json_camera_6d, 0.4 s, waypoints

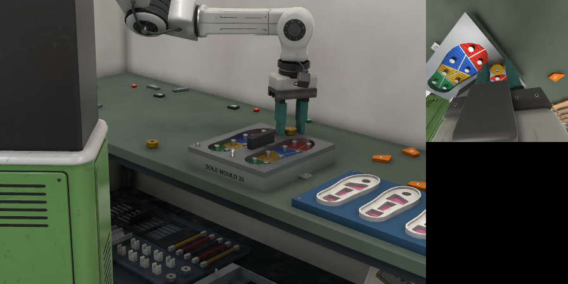R 171 -31 1522, -1 94 33, 95 -9 30, 37. Base. Camera 531, 1 -94 -33
{"arm": {"position": [0.171, -0.031, 1.522], "rotation": [-0.308, -0.319, 0.896, 0.951, -0.089, 0.295], "gripper": 0.037}, "base": [0.000, 0.000, 0.000]}

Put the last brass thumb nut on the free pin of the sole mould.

{"arm": {"position": [0.172, -0.086, 1.502], "rotation": [-0.307, -0.319, 0.897, 0.952, -0.088, 0.294], "gripper": 0.048}, "base": [0.000, 0.000, 0.000]}
